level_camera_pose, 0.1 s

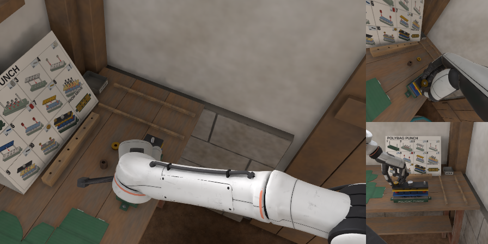R -43 872 472, 0 100 0, -4 0 100, 23, tips 19 43 176, 36 87 178, 9 89 178, -14 61 79, -31 60 72. Base. Camera 997, 10 78 62, 99 -12 0
R489718368500600500496500600023t500500500i500500500m500500500r500500500l500500500 B500500500

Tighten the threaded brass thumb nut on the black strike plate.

R489718368501600500495500600041t502492500i499512499m500508500r500497509l501497508
